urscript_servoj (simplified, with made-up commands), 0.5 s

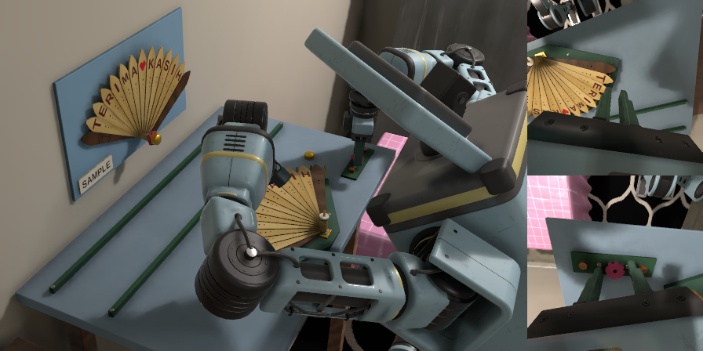R joints 132 74 -85 135 -82 96 -136, 382 -309 827, 0 0 -100, -30 95 0, 44. L joints 148 43 -87 111 112 -100 41, 459 178 944, 0 -1 -100, 50 87 -1, 14. Torso joints 249. Base. Camera 45 1042 1700, 33 -75 -57, -91 -42 3
right: servoj([2.2957, 1.2879, -1.4816, 2.3563, -1.4314, 1.6767, -2.3739])
right: rq_move(152)
left: servoj([2.5856, 0.7419, -1.5110, 1.9414, 1.9531, -1.7494, 0.7196])
left: rq_move(221)
set_torso([0.249])
set_base([0.000, 0.000, 0.0000])

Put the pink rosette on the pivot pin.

right: servoj([2.3072, 1.2821, -1.4687, 2.3528, -1.4120, 1.6915, -2.3693])
right: rq_move(204)
set_base([0.000, 0.000, -0.0001])
